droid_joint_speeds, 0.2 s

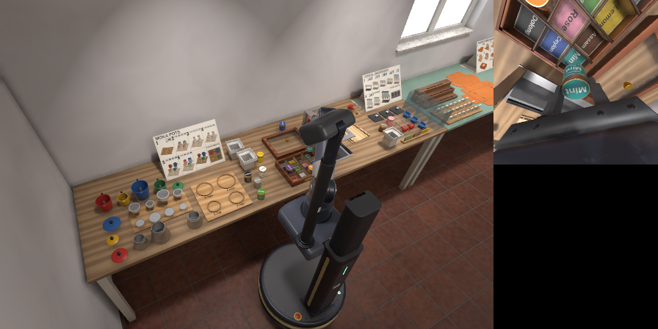R joints 34 61 65 0 44 0, 560 -337 150, 15 -11 -98, 55 83 0, 49. Torso joints 589. Base. Camera -594 764 1510, 62 -33 -72, -46 -89 1

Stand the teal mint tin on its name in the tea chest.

[0.00, 0.05, 0.00, 0.00, -0.05, 0.00, 0.64, 0.000, 0.000, 0.000, 0.00]
